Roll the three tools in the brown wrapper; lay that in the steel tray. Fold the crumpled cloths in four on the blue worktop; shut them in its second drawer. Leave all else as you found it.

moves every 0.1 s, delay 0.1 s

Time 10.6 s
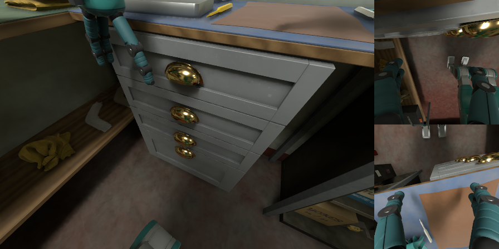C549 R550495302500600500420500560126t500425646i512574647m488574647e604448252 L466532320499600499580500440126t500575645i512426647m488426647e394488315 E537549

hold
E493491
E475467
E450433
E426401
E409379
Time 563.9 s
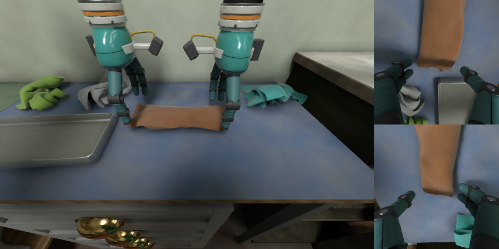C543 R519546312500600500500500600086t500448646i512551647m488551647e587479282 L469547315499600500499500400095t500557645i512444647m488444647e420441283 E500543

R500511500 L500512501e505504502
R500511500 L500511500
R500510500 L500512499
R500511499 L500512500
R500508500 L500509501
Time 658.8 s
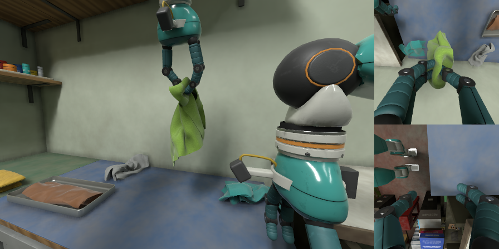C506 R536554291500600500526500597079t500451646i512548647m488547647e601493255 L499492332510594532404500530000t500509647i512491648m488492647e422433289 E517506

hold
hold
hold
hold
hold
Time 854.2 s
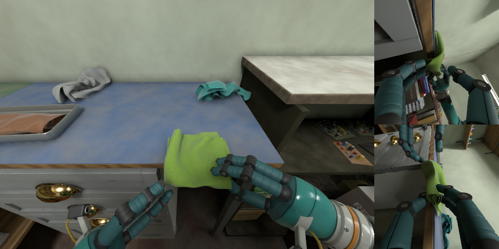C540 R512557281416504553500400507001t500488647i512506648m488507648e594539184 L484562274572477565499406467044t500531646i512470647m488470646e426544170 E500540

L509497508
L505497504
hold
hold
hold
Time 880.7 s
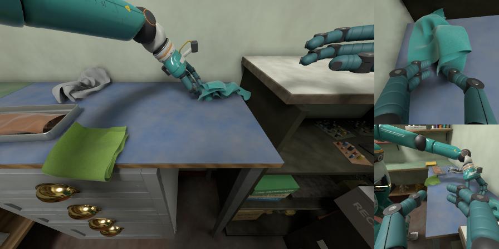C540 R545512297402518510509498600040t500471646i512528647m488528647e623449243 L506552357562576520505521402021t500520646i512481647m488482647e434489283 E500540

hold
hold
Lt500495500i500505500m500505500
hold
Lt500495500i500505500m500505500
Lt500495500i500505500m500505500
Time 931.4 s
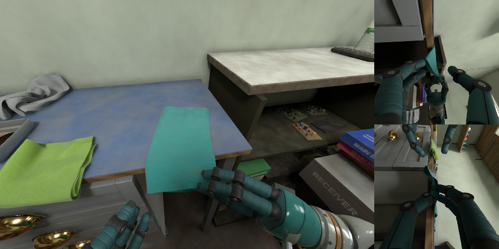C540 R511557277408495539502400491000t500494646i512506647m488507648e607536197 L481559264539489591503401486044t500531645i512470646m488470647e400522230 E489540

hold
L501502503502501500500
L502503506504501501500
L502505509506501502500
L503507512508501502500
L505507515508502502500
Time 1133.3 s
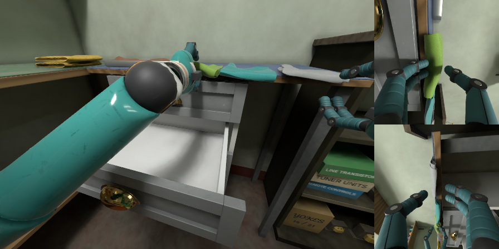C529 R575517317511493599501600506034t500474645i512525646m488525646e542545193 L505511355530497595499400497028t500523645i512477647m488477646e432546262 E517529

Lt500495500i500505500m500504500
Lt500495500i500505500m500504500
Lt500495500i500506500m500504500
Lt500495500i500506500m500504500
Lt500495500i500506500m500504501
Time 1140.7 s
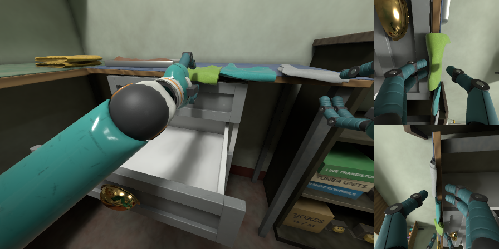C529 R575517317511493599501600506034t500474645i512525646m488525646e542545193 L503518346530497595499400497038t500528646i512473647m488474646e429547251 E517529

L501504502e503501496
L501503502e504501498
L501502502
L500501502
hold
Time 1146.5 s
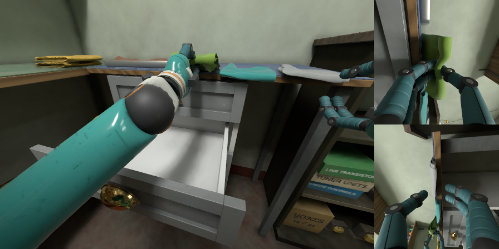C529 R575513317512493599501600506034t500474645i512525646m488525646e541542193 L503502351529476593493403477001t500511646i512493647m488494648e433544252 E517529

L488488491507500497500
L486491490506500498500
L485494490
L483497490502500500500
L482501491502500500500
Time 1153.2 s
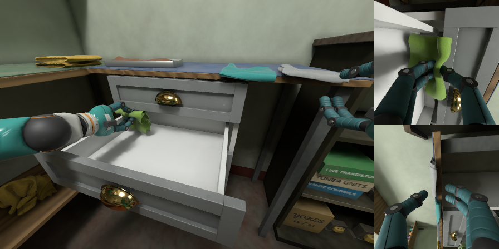C529 R575517317511493599501600506034t500474645i512525646m488525646e542545193 L447552361527526593508404525001t500511646i512492647m488493648e381520254 E517529

L498503492498500500500
L495506484496500501500
L494507481495500502500
L494507482494500502500
L495506483494500502500
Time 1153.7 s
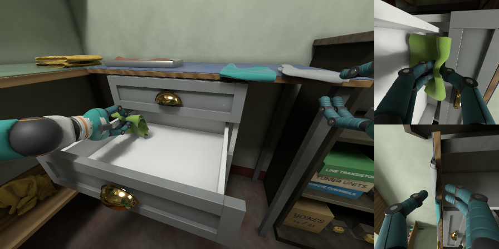C529 R575517317511493599501600507034t500474645i512525646m488525646e542545193 L445555355527531591509405530001t500511646i512492647m488493648e378517251 E517529

L495506484493500502500
L495506485492500502500
L496504487492500502500
L497504489492500503500
L497504490492500503500
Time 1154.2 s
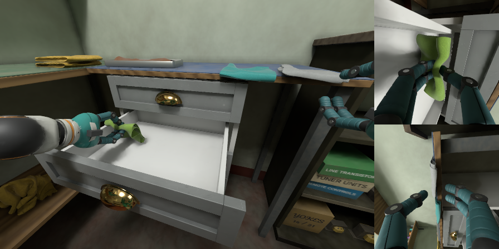C529 R575517317511493599501600506034t500474645i512525646m488525646e542545193 L442558346525545585513411544001t500511646i512492647m488493648e372506253 E517529

L497503491492500502500
L497503491492500502500
L498502495495500502500
L499501499498500501500
L500500500
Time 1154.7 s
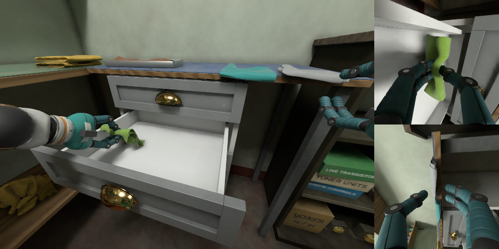C529 R575517317511493599501600506034t500474645i512525646m488525646e542545193 L441560342523556580516417554001t500511646i512492647m488493648e369500257 E517529

hold
hold
L500501499497500501500
L500502496495500501500
L499503494491500502500
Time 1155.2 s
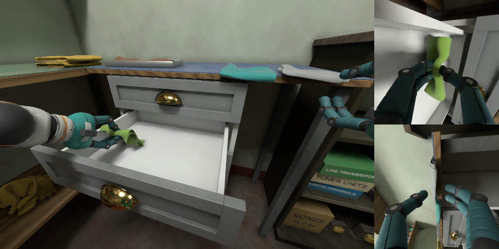C529 R575517317511493599501600506034t500474645i512525646m488525646e542545193 L441560341523559578517419556001t500510646i512492647m488493648e369499259 E517529

L498505492488500504500
L498505492487500505500
L498506491487500504500
L499507491487500504500
L499507492486500504500
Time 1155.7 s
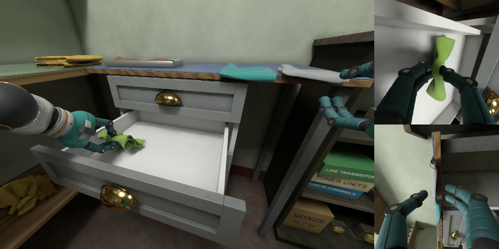C529 R575517317511493599501600506034t500474645i512525646m488525646e542545193 L440564336518577561522436574001t500510645i512492647m488493648e369488270 E517529

L498507493486500504500
L498507494487500504500
L498506496490500503500
L499503497493500502500
L499502498496500501500
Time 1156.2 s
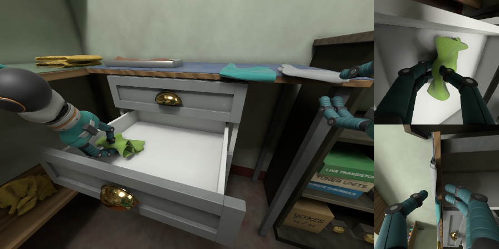C529 R575517317511493599501600506034t500474645i512525646m488525646e542545193 L439567333513588545525453585000t500510645i512492647m488493648e370483277 E517529

hold
hold
hold
L501499501499500500500t500487494i500511495m500512494
L501500501498500501500t500497497i500501497m500502497
L500500501497500501500t500508500i500491499m500491499
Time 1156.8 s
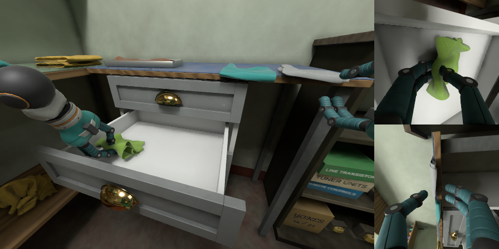C529 R575517317511493599501600506034t500474645i512525646m488525646e542545193 L439568332512590542526456586001t500510645i512492647m488492647e371483279 E517529

L500500500496500501500t500512500i500487499m500487499
L500498500495500501500t500512501i500487501m500486500
L500496500495500502500t500506500i500493500m500492500
L499493499495500502500t500502500i500498500m500497500
L499490498494500502500
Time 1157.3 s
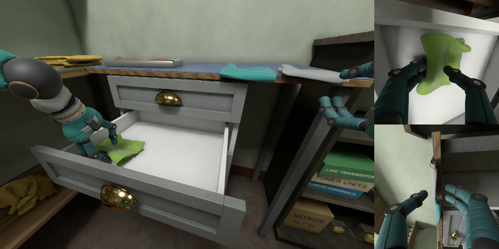C529 R575517317511493599501600506034t500474645i512525646m488525646e542545193 L439566332510593534527465590027t500522645i512479646m488478647e372480282 E517529

L499486498494500502500m500501500
L500484498495500501500
L500479499
L500475500
L501470503503500499500
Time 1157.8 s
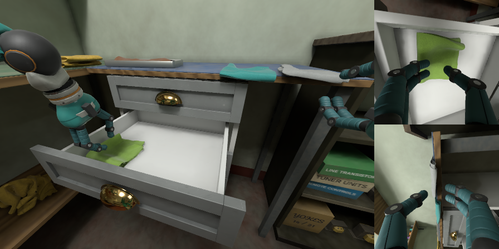C529 R575517317511493599501600507034t500474645i512525646m488525646e542545193 L439556331509596528527471592027t500523645i512479646m488479647e372470284 E517529

L502467506506500498500
L502466509511500497500
L503469511514500496500
L504481506510500497500
L502493502
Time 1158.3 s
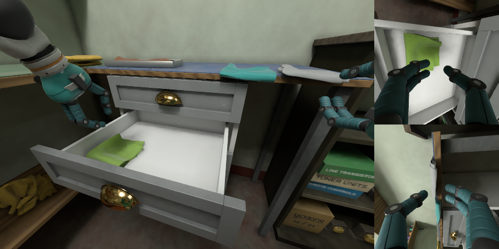C529 R575517317511493599501600507034t500474645i512525646m488525646e542545193 L440541335512589543526455585026t500523645i512479646m488479647e373452283 E517529

hold
hold
L505503502502501498500t500504500i500495500m500495500
L511505505505503497500t500506500i500494500m500494500
L519507508507504495500t500505500e493545498
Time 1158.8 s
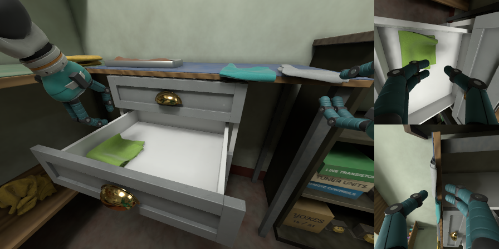C529 R575517317511493599501600506034t500474645i512525646m488525646e542545193 L442541337516587547526450583033t500526645i512476646m488476647e373454283 E517529

L526508511510504494500e494558497
L530507510511503493500
L533503508511503494500
L534501505510502494500
L535499503510502494500
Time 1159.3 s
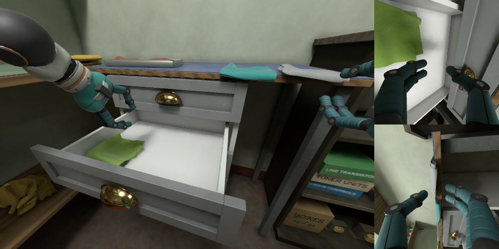C529 R575513317512493599501600506034t500474645i512525646m488525646e541542193 L459539343529574561524433570038t500528645i512473646m488473647e373480285 E517529

L535497501511502494500
L535496499511502494500
L533496498511502494500
L532496497512502494500
L530497495513502494500
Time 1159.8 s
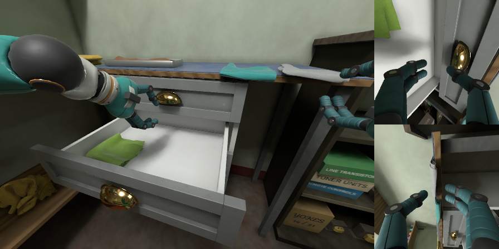C529 R575513317512493599501600506034t500474645i512525646m488525646e541542193 L478537343538556573518418554038t500528645i512473646m488473647e383502284 E517529

L528497495513503494500
L525498494513503495500
L524498494513503495500
L523498494513503494500e515527480
L523498494513504494500e516526479
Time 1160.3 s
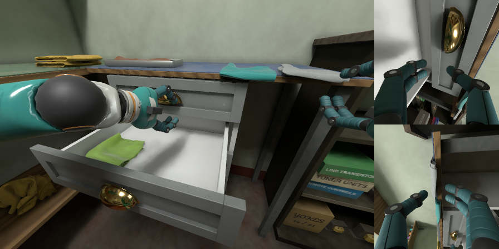C529 R575513317512493599501600506034t500474645i512525646m488525646e541541193 L492535340547533582511406532038t500528645i512473646m488473647e392519277 E517529

L523497494513503494500e517524481
L524496494513503494500
L526494493513503494500
L527492493513502495500
L529488494511501496500
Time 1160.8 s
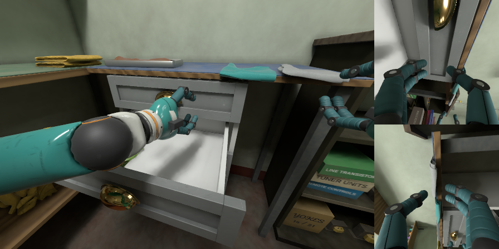C529 R575513317512493599501600506034t500474645i512525646m488525646e541542193 L506531337553507584502400508038t500528645i512473646m488473647e403531268 E517529

L530485495509499496500
L530483495507498497500
L530482495506498497500
L530480496503497498500
L529479496501495500500
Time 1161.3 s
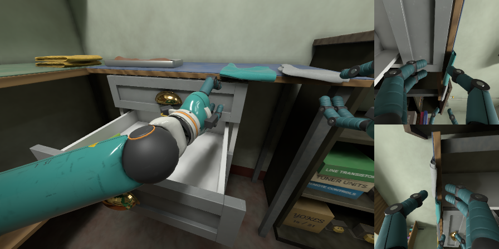C529 R575513317512493599501600506034t500474645i512525646m488525646e541542193 L520523335551494586497400495038t500528645i512473646m488473647e417538268 E517529

L529477496500494501500
L528478497499495500500
L522482498499496500500
L515488499
L507494499500499500500
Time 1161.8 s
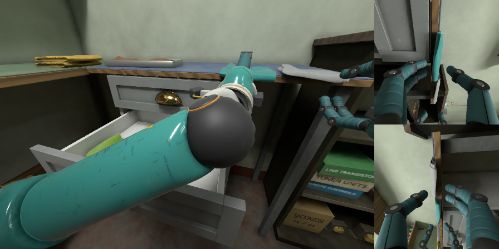C529 R575513317512493599501600506034t500474645i512525646m488525646e541542193 L535512334543495590498400496038t500528645i512473646m488473647e441541270 E517529

L502498499500499500500
hold
hold
L500500502499500500500
L501500503498499501500t500496499i500503499m500503499
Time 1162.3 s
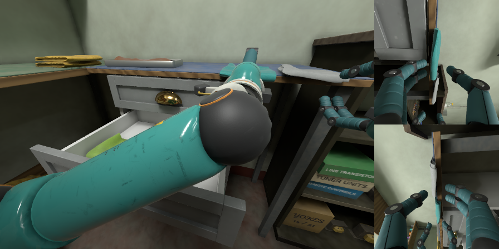C529 R575513317512493599501600506034t500474645i512525646m488525646e541542193 L535511333542495591498400496038t500528645i512473646m488473647e442541270 E517529

L502499504496498502500t500498500i500502500m500502500
L502499505495498502500t500495499i500504499m500504499
L502498506494498502500t500500501i500500501m500500501
L503499506494497502500
L503499506494497502500i500499501
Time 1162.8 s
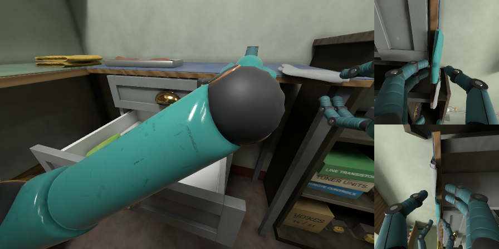C529 R575513317512493599501600506034t500474645i512525646m488525646e541542193 L536511336539505592501400504033t500525645i512475646m488476646e446541271 E517529

L503499507494497503500
L504498508494498503500
L504498509495498502500
L503498509497498501500
L503497509
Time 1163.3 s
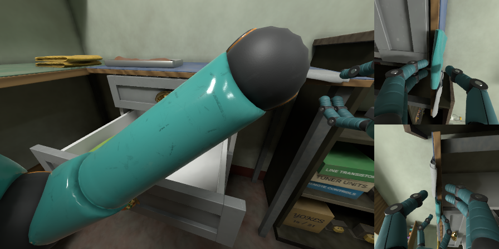C529 R575513317512493599501600506034t500474645i512525646m488525646e541542193 L538511340535515593505401514034t500526646i512475647m488475647e454539273 E517529

L504496511
L504496512
L503495510
L501495507
L501497503
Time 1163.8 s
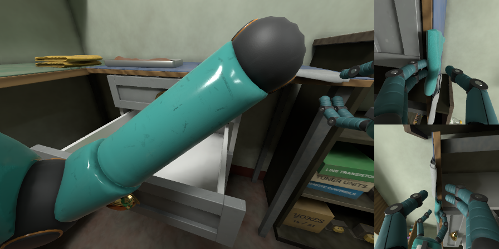C529 R575513317512493599501600506034t500474645i512525646m488525646e541542193 L540508346534516593505401515034t500526646i512475647m488475647e457537277 E517529

hold
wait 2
Lt500494500i500505500m500506500
L500501500
L500502500t500494500i500506500m500506500
L500503500t500494500i500506500m500506500
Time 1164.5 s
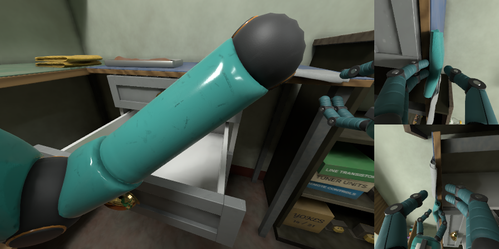C529 R575513317512493599501600506034t500474645i512525646m488525646e541542193 L540508346534516593505401515027t500522646i512477647m488478647e457537278 E517529

L500503500t500494500i500506500m500506500
L500503500t500494500i500506500m500506500
L500502500t500494499i500506499m500507499
L500502500t500494499i500507499m500507499
L500503500t500494499i500507499m500507499
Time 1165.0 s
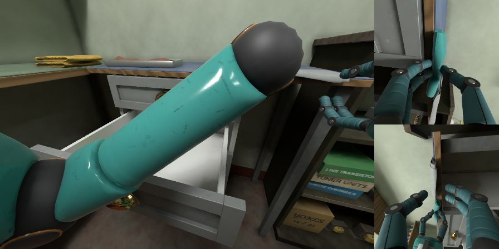C529 R575513317512493599501600506034t500474645i512525646m488525646e541542193 L540510346534516593505401515012t500514646i512483647m488486647e457537277 E517529

L500503500t500495500m500506500
L500503500t500499500i500505500m500506500
L500503500i500506500m500507499
L500503501t500499499i500506500m500509499
L500502501i500507499m500509498
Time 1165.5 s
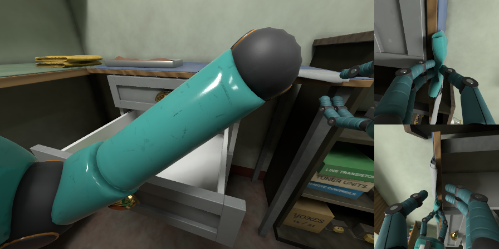C529 R575513317512493599501600506034t500474645i512525646m488525646e541542193 L540511345534515593505401515006t500513647i512489647m488491648e456538277 E517529

Li500507499
Li500508499m500504498
Lt500494497i500504498m500506497
L500500502t500487495i500509496m500510496
Lt500482492i500513493m500514493
Lt500481492i500514493m500516493
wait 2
L500499501
L500498500
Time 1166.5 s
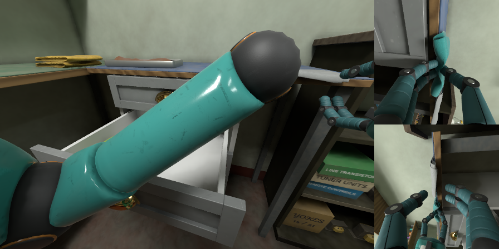C529 R575513317512493599501600507034t500474645i512525646m488525646e541542193 L539511345534516593505401515002t500514646i512495647m488495648e456538276 E517529

L499497498t500482492
L499496496500500500500
L498496495
L498496494
L498497494
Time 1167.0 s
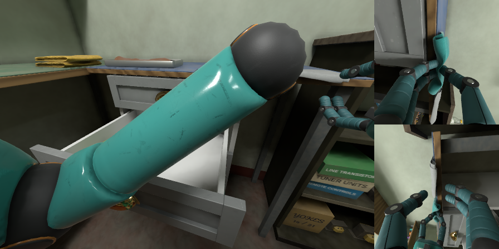C529 R575513317512493599501600506034t500474645i512525646m488525646e541542193 L539510344534516593505401515000t500513646i512495647m488495648e456538276 E517529

L499497494
hold
hold
hold
hold
L499498499502500499500
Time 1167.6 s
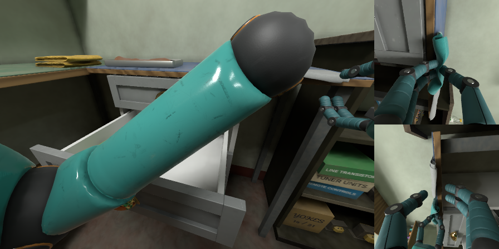C529 R575513317512493599501600506034t500474645i512525646m488525646e541542193 L538509341534516593505401515000t500513646i512495647m488495648e456538275 E517529

L499495498504500499500
L498491496507500498500
L496488496510500496500
L495488495511500496500
L495488494511500496500
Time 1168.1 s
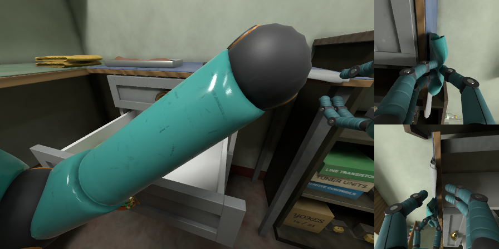C529 R575513317512493599501600506034t500474645i512525646m488525646e541542193 L537504340534501594500400501000t500513646i512495646m488496648e452539274 E517529

L493487493511500496500
L491487493511500496500
L489489492511500496500
L486492491511500496500
L483495490509500497500
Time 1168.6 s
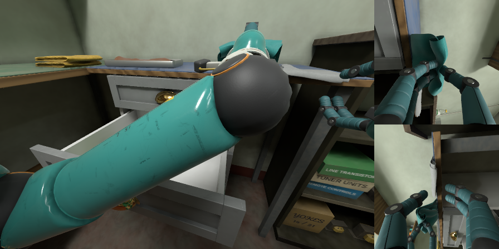C529 R575513317512493599501600506034t500474645i512525646m488525646e541542193 L531497335533480592493402481000t500513646i512495646m488496648e445540273 E517529

L480498491507499497500
L478501492506499498500
L476506494505499499500
L474509496502499499500
L474511498499499500500
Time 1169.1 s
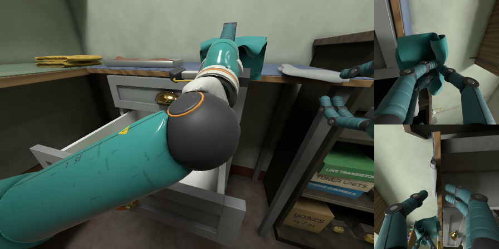C529 R575513317512493599501600506034t500474645i512525646m488525646e541542193 L520498332532470590491404472000t500513646i512496646m488496648e434541270 E517529

L475512501498499500500
L475514503498499501500e473495495
L475515504498499501500e472494496
L475515504497499501500
L476515504496499501500
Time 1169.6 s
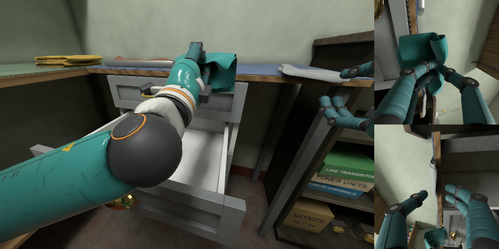C529 R575513317512493599501600506034t500474645i512525646m488525646e541542193 L507505332531474592492403475000t500513646i512496646m488496648e419539266 E517529

L477516505495499501500
L478518506494499502500
L479518506493499502500
L479518507492499502500
L479519507492499503500
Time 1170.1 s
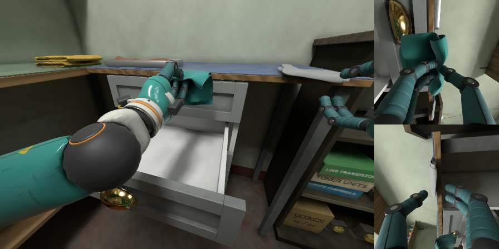C529 R575513317512493599501600506034t500474645i512525646m488525646e541542193 L493515336530487595496401488000t500513646i512495646m488496648e405534261 E517529

L479519507492499503500
L480518507492499502500e480487501
L484514505494500502500e484489502
L489509504496500501500e489493500
L494505502497499501500
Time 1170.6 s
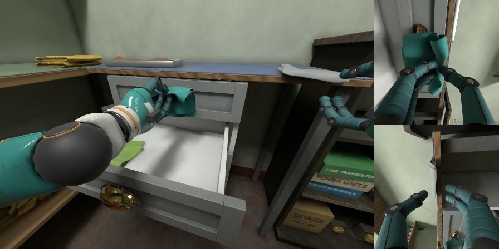C529 R575513317512494599501600506034t500474645i512525646m488525646e541542193 L484524339530500595500400500000t500513646i512495646m488496648e396528261 E517529

hold
L500501500500500500500
hold
L500500500
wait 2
L499504501499500500500
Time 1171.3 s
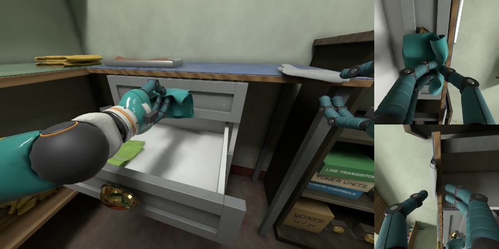C529 R575513317512493599501600506034t500474645i512525646m488525646e541542193 L484525339529501596500400501000t500513646i512495646m488496648e395528261 E517529

L498509502498500501500
L496515503496500501500
L494519504495500501500
L494521505494500502500
L496520506494500502500
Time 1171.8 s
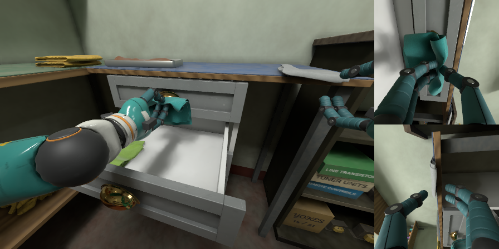C529 R575513317512493599501600506034t500474645i512525646m488525646e541542193 L481533341529508595502400508000t500513646i512495646m488496648e394527261 E517529

L497519508494500502500
L498519510493500502500
L500518512492500503500
L501517513492500503500
L502515515
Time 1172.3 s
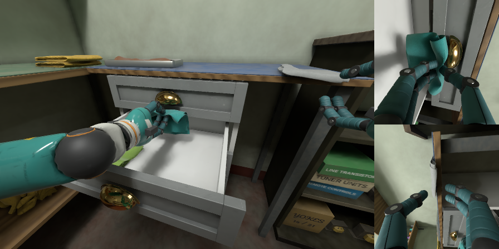C529 R575513317512493599501600506034t500474645i512525646m488525646e541542193 L481542345529520594506402519000t500513646i512495646m488496648e394526264 E517529

L503514515497500501500
L503510513
L502506510
L501502505
hold
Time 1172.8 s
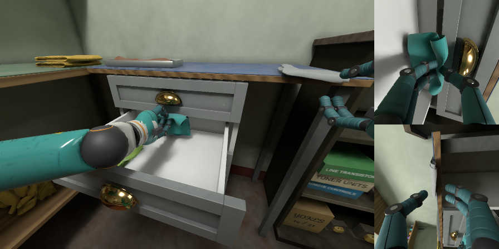C529 R575513317512493599501600506034t500474645i512525646m488525646e541542193 L482548352528524593507403523000t500513646i512495646m488496648e397527269 E517529

hold
L500500500
hold
hold
L498503491496500501500
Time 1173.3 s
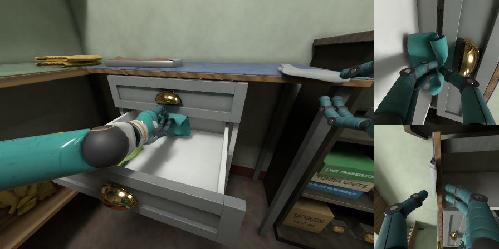C529 R575513317512493599501600506034t500474645i512525646m488525646e541542193 L482548352528525593507403523000t500513646i512495646m488496648e397527269 E517529

L495507483493500502500
L494508481492500502500
L494507482491500503500
L495507483491500503500
L495507484491500503500
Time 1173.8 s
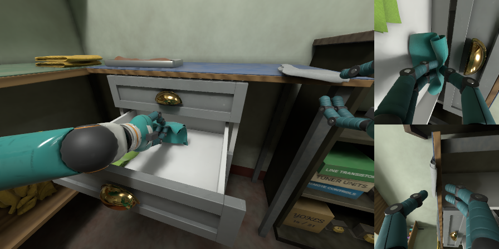C529 R575513317512493599501600506034t500474645i512525646m488525646e541542193 L479552344527538588511407536000t500513646i512495646m488496648e394525267 E517529

L496506486491500503500
L496505487491500503500
L496505488491500502500
L496505488491500503500
L497505489491500503500
